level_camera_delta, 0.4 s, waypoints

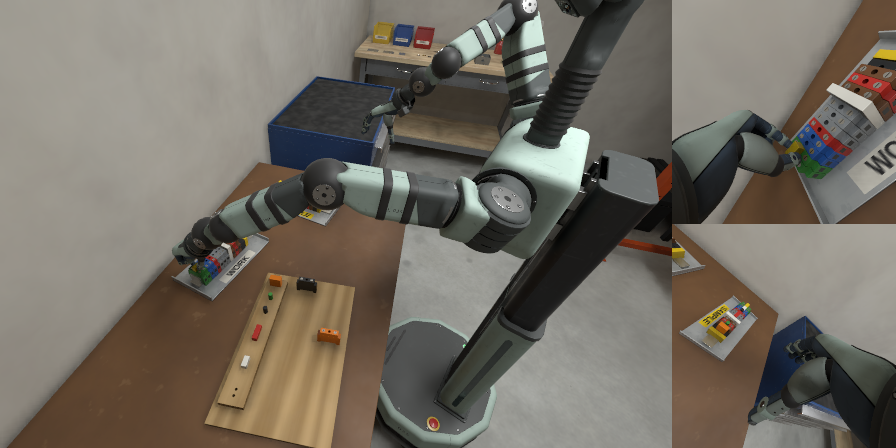R 151 440 888, 0 100 0, -82 0 58, 81, tips 13 -10 103, 18 89 104, 3 89 105, -11 90 102. L -334 650 529, -4 100 -1, 90 4 -44, 2, tips 13 -29 104, 14 -48 105, 5 -38 53, -8 -36 46. Base. Camera 718, 3 68 74, 100 -5 0

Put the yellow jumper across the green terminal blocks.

R500500500500500500500 L500500500500500500504t500504500i500496500m500501501r500501501 B500500500
